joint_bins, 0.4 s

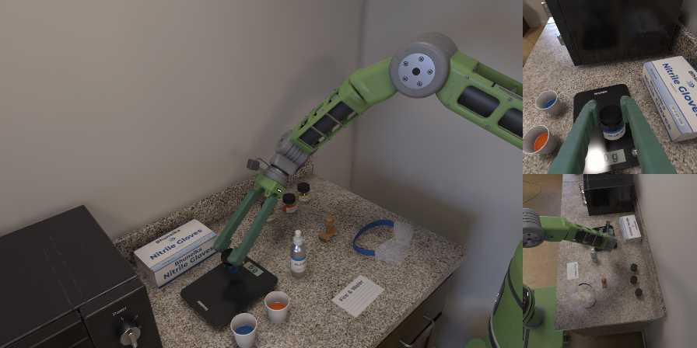R joints -15 60 76 65 52 59, 719 414 113, 0 74 -67, 100 0 -1, 42. Torso joints 130. Camera 58 807 783, 68 -53 -50, -64 -77 -5

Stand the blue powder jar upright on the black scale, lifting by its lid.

129 151 121 186 157 82 60 128
